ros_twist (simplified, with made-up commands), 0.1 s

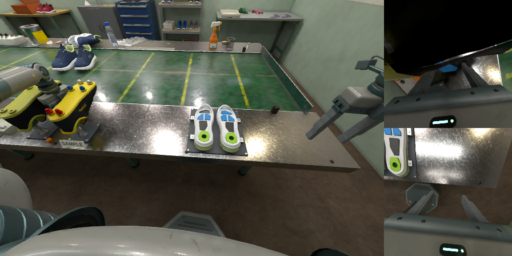R 441 -391 207, 0 0 -100, 0 -100 0, 88. L 568 742 20, -1 -7 -100, 98 -21 0, 87. Base. Head 8 49. Camera 131 12 544, 64 9 -76, 14 -99 0

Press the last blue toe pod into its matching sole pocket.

right_twist: {linear: {x: 0.000, y: 0.000, z: 0.000}, angular: {x: 0.00, y: 0.00, z: 0.00}}
right_gripper: {position: 0.088}
left_twist: {linear: {x: -0.005, y: 0.001, z: -0.001}, angular: {x: 0.00, y: 0.00, z: 0.00}}
left_gripper: {position: 0.087}
cmd_vel: {linear: {x: 0.000, y: 0.000}, angular: {z: 0.00}}
head: {pan: 0.00, tilt: 0.00}
